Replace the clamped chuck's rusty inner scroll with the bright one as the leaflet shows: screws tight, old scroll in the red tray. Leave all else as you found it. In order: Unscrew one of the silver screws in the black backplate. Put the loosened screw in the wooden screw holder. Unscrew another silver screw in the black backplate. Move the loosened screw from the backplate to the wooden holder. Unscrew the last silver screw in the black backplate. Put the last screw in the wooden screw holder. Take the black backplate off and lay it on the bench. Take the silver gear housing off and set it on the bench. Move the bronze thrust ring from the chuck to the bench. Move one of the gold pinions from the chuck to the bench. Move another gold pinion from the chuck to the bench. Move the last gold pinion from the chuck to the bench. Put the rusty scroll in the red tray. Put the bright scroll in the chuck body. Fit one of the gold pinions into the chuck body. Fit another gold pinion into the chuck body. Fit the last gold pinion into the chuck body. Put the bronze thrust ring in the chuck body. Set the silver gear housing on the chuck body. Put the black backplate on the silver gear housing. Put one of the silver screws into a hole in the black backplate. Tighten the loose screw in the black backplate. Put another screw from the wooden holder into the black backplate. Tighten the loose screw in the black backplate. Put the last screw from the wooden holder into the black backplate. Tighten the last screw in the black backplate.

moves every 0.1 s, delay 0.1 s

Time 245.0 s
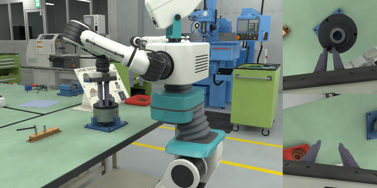C511 R489568670500600500423500436064e560502694 L450580587500600500577500564017e437491517

L500500500500440500500e507486504
L500500500500444500483
L500499500500466500500
L500500500500488500500
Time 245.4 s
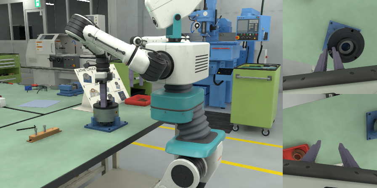C511 R489568670500600500423500436064e560502694 L450580587501600500493500600017e440485518

hold
hold
hold
L500500500500505500500
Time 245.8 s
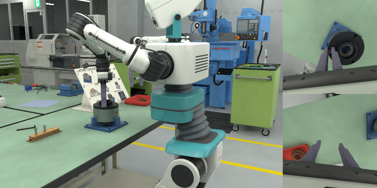C511 R489568669500600500424500436064e560502694 L450580587501600500489500599012e440485518

L500500500500525500500
L500500500500547500500
L500500500500557500500e495511498
L500500500500559500500
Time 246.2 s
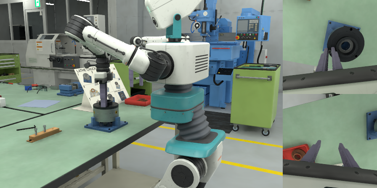C511 R489568670500600500423500436064e560502694 L450580588501600500526500597012e438488517

L500500499500559500500
L500500499500559500500
L500500499500560500500e496509498
L499500499500560500500
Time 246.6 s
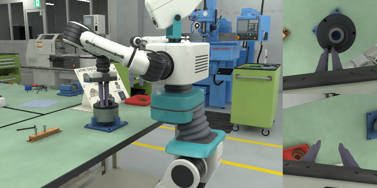C511 R489568670500600500423500436064e560502694 L451580588500600500591500541012e436493516

L499500498500559500500
L498500498500559500500
L498500498499559500500e497507499
L498500499499559501500
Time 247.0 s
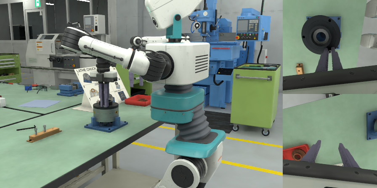C511 R489568670500600500423500436064e560502694 L451580588500600501589500454012e434498515

L498500499500559501500
L497500499500559501500e498507499
L497500499500559501500
L497500500500559501500
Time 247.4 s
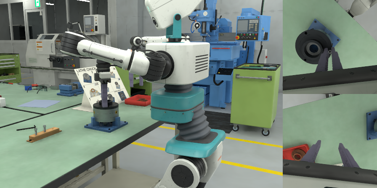C511 R489568669500600500424500436064e560502694 L451580588500600500519500402012e433501515

L497500500500560501500e499505500
L497500500500560501500
L497500501500559501500
L497500501500559500500
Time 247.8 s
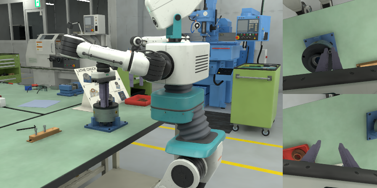C511 R489568669500600500424500436064e560502693 L451580587500600500435500424012e432504515

L498500501500559500500e499504500
L498500501501555501510
L498500501501534501505
L499500501501512500500
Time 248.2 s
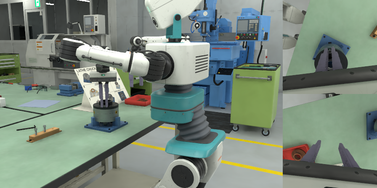C511 R489568669500600500423500436064e560502694 L451580587500600500400500501012e432507515

hold
hold
L500501501
hold
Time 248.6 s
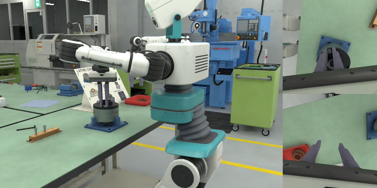C511 R489568669500600500423500436064e560502694 L450580587500600501401500511017e432508514

L500500500
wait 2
L500500500500475500500
L500500500500450500500e502492502
L500500500500442500500
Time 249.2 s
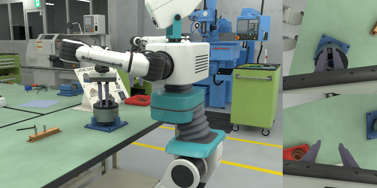C511 R489568669500600500424500436064e560502694 L450580587500600501401500486017e432508514

L500500500500441500500
L500499500500440500500
L500499500500441500500e502492501
L500500500500441500500
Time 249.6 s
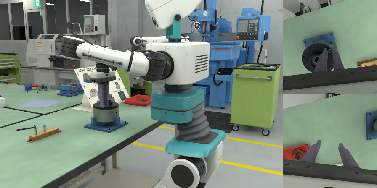C511 R488568669500600500424500436064e560502694 L450580587500600501449500414017e432505515

L500500500500440500500
L500500500500440500500e503490502
L500500500500441500500
L500499500500441500500
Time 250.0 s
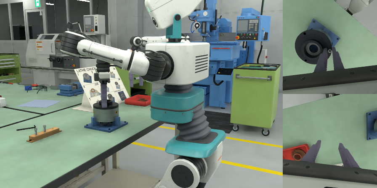C511 R489568669500600500424500436064e560502694 L450580587499600500536500407017e433501515

L500499500500441500500e503491501
L500500500500441500500
L500500500501441500500
L500500500501440500500e504489500
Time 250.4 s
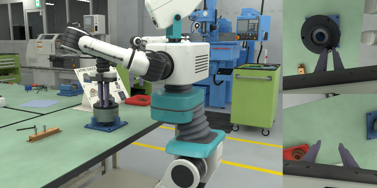C511 R489568670500600500423500436064e560502694 L450580587500600499595500469017e435497516

L500499500500440500500
L500499500500441500500
L500500500500441500500
L500500500500441500500e506487503
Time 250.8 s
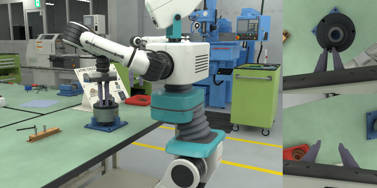C511 R489568670500600500423500436064e560502694 L450580587500600500583500555017e436493516

L500500500500441500500
L500499500500441501500
L500500500500445500483
L500500500500466500500
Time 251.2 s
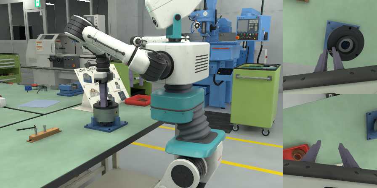C511 R489568669500600500424500436064e560502694 L450580588500600500500500600017e439486517

L500500500500488500500
L500500500500498500500
L500500500
hold
L500500500500504500500
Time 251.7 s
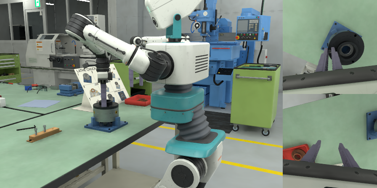C511 R489568669500600500424500436064e560502694 L450580587500600500489500599012e440486518

L500500500500525500500e499503500
L500500500500547500500
L500500500500557500500
L500500499500559500500
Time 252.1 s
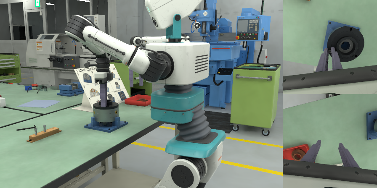C511 R489568670500600500423500436064e560502694 L450580588500600500525500597012e439488517

L500500499500559500500e495510498
L500500499499560500500
L500500499499560500500
L499500498500559500500
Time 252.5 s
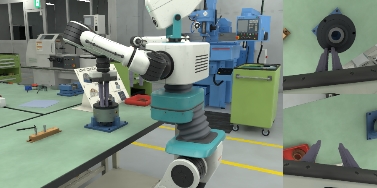C511 R489568670500600500423500436064e560502694 L451580588500600500592500540012e436493517

L499500498500559500500e497509497
L499500498499559500500
L498500498499559500500
L498500499500559500500e497508498
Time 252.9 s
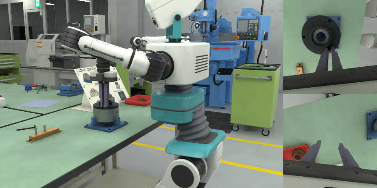C511 R489568670500600500423500436064e560502694 L451580588500600500589500454012e434498516

L497500499500559501500
L497500499500559501500
L497500499500559501500e498507499
L497500500500559501500
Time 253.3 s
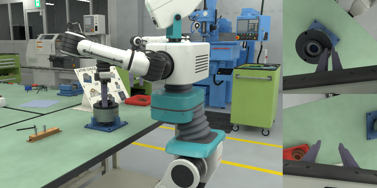C511 R489568670500600500423500436064e560502693 L451580588501600500519500402012e433502515

L497500500500559501500
L497500500500559501500e499505500
L497500501500560501500
L497500501501560501500
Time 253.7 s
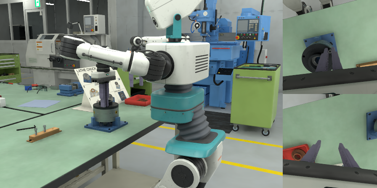C511 R489568669500600500424500436064e560502694 L451580587501600500435500424012e432505515

L498500501501559500500e499505499
L498500501500555500510
L499500501500535501505
hold
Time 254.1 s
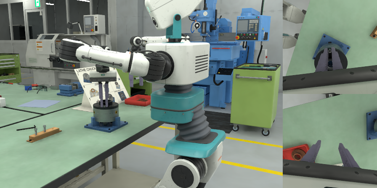C511 R489568670500600500423500436064e560502694 L451580587501600500400501500013e432508515

hold
L500501500500500500500
hold
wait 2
L500492500
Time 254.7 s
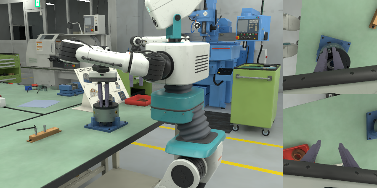C511 R489568669500600500423500436064e560502694 L450580588500600500401500511017e432508515

L498484499500498500500
L489480496500484500500
L477482492500469500500
L464489487500459500500e502494482
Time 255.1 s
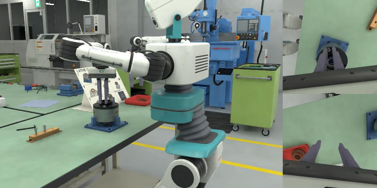C511 R489568670500600500424500436064e560502694 L448574587500600500400500501017e432506513

L455496484500455500507e502497480
L451500483500453500500e502499482
L451501483500453500500e502500485
L451500483500454501500
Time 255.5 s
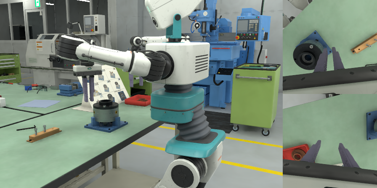C511 R489568669500600500424500436064e560502694 L430572580500600500420501439017e433504505

L452500482499454501500
L452500482499453501500
L451500483500453501500
L451500483500454501500e500499503
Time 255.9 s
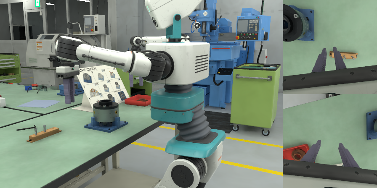C511 R489568669500600500423500436064e560502694 L409571573500600500480500402024e433505502

L453503483500454500500
L457512485500454501500
L463524487500454501500
L477536492499455501500
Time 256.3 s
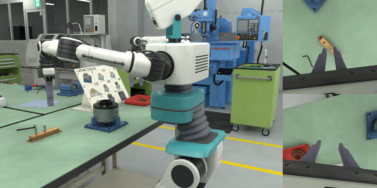C511 R489568670500600500423500436064e560502694 L389574565501600500548500412024e433507504

L490543497499460501500
L498540500500476501500
L500530501
L500516501
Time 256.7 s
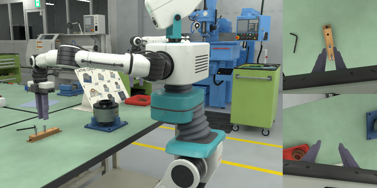C511 R489568670500600500424500436064e560502693 L382590563501600499587499451024e431514507

hold
L501500500
hold
hold
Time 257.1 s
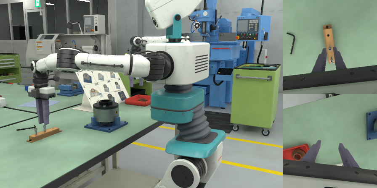C511 R489568670500600500424500436064e560502693 L382594563500600500587500451024e431516507

L500506501
L500511501
L501511501
L500506501
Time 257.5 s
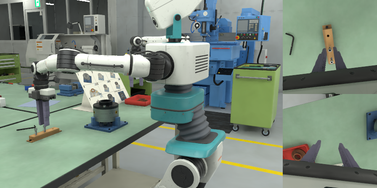C511 R489568669500600500423500436064e560502693 L383597563500600500587500451024e431517507

hold
L500500500
L501500500500500500476
hold
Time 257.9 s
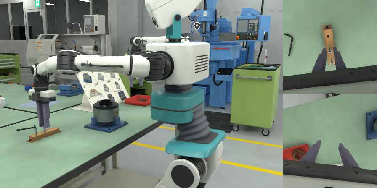C511 R489568669500600500424500436064e560502694 L383598563500600500587500451024e431518507

L500501500
hold
hold
L500500500
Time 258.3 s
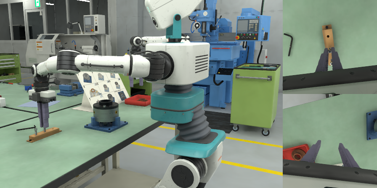C511 R489568669500600500423500436064e560502694 L383599563500600500587500451012e431518507

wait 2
L500492500e501491500
L500482500e501487500
L500469500e502485498
L500460500500497500500e503484497
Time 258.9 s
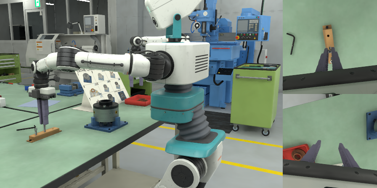C511 R489568670500600500423500436064e560502694 L383591563500600500587500451012e431513507

L501451501500485500500
L504447502500471500500
L514450508500460500500
L525458514499454500500
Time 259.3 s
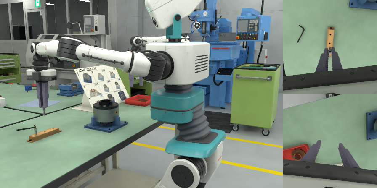C511 R489568669500600500423500436064e560502694 L384572564500600500598500480012e432506506

L536474520499452499500
L544487525500452499500e505483502
L547496527500451500500e505485503
L547499527500451500500e505485507
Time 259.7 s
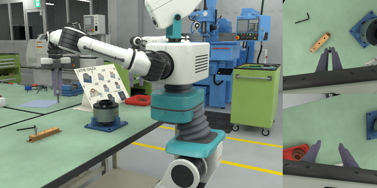C511 R488568669500600500423500436064e560502694 L401562574500600499587501549012e435498507

L547501527501451499500e505486510
L547500527501451499500e506485513
L548500527500451499500
L548499527500451500500
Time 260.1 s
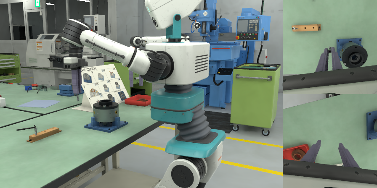C511 R489568669500600500424500436064e560502693 L421562585500600500531500595012e437491511

L547500527500451500500
L547500527501451500500
L548500527501451499500e517478529
L548499527501452499500
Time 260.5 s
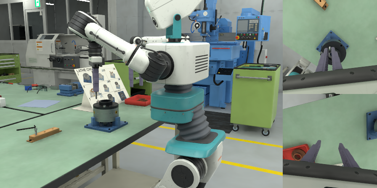C511 R488568669500600500423500436064e560502693 L442562597499600500459500591012e442483522

L546500527500453499500
L541502524500456500500
L527510516500465500500
L513518507501477499500
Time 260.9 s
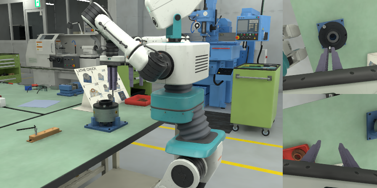C511 R489568670500600500423500436064e560502694 L462564609499600499409499541012e453473538

L504514502501488499500
L501505500
hold
hold
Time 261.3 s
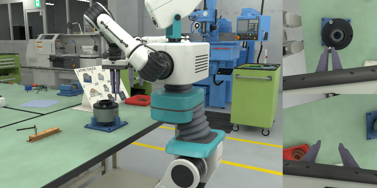C511 R489568669500600500424500436064e560502693 L463567609500600500405500531012e453473539

L500505501
L500509501
L500510500
L500508500e502499503
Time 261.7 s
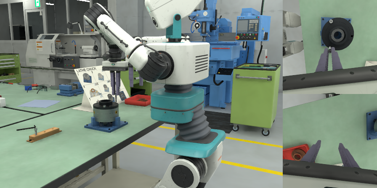C511 R489568670500600500423500436064e560502694 L463570609500600500405500532012e453474540

L500512500e503499505
L500516500e502501506
L500518500e502503507
L500517500e502503507
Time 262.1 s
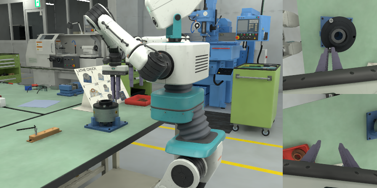C511 R489568670500600500423500436064e560502694 L463576610500600500405500532012e454474542

L500510500
L500503500
hold
hold
L500501501500524500500
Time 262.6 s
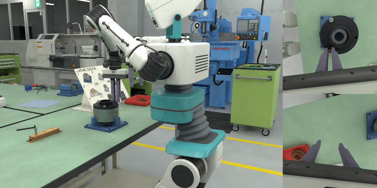C511 R489568669500600500423500436064e560502693 L463579609500600500405500532012e454475544

L500501501500549500500
L500501501500558500500
L500501500501559500500
L500501500501559499500
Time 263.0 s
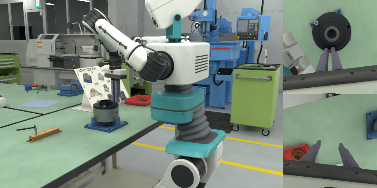C511 R489568669500600500424500436064e560502694 L463579609500600500438500578012e450480543

L500501500500559499500
L500501500500559500500
L500501500500559500500
L500501500500559500500e493512499
